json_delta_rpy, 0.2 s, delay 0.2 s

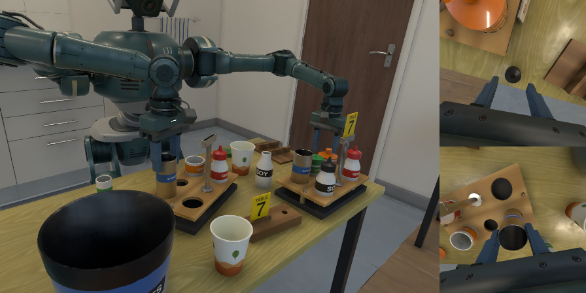R 450 -78 850, 0 0 -100, 42 -91 0, 47. L 436 487 782, 1 1 -100, -97 -25 -1, 52. Base. Camera 1054 -315 1155, -78 49 -37, 52 86 5

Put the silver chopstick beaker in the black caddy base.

{"right": {"position": {"x": -0.2, "y": 0.4, "z": -2.8}, "rotation": {"roll": 0.0, "pitch": -0.5, "yaw": 0.5}, "grip": 0.54}}
